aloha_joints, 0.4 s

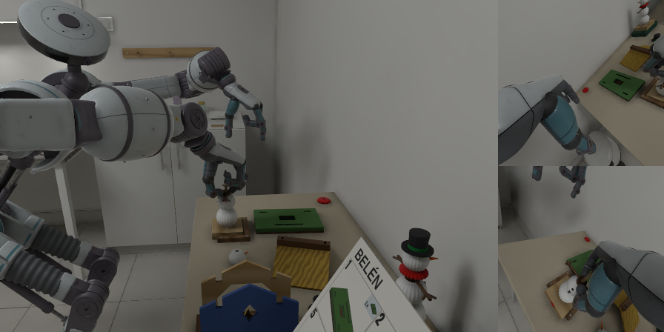R joints 4 106 31 133 77 -46 35, 610 -284 113, 2 1 -100, 90 43 2, 10, tips 24 36 133, 26 77 135, 8 55 83. L joints 128 36 -74 117 69 -83 56, 695 -21 214, -1 0 -100, -91 41 1, 66, tips 22 2 153, 22 -115 154, 8 -54 93. Torso joints 273. Base. Camera 549 -1213 522, 12 94 -33, 99 -13 -1
[2.240, 0.628, -1.299, 2.040, 1.197, -1.456, 0.979, 0.55, 0.022, 0.002, 0.153, 0.022, -0.115, 0.154, 0.008, -0.054, 0.093, 0.074, 1.845, 0.540, 2.317, 1.345, -0.800, 0.617, 0.08, 0.024, 0.036, 0.133, 0.026, 0.077, 0.135, 0.008, 0.055, 0.083, 0.273, 0.000, 0.000, 0.000]

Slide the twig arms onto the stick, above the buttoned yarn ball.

[2.255, 0.525, -1.360, 1.955, 1.095, -1.574, 1.239, 0.36, 0.022, -0.015, 0.148, 0.022, -0.100, 0.148, 0.008, -0.054, 0.094, 0.101, 1.821, 0.538, 2.291, 1.394, -0.818, 0.551, 0.14, 0.024, 0.030, 0.134, 0.025, 0.083, 0.135, 0.008, 0.055, 0.084, 0.274, 0.000, 0.000, 0.000]
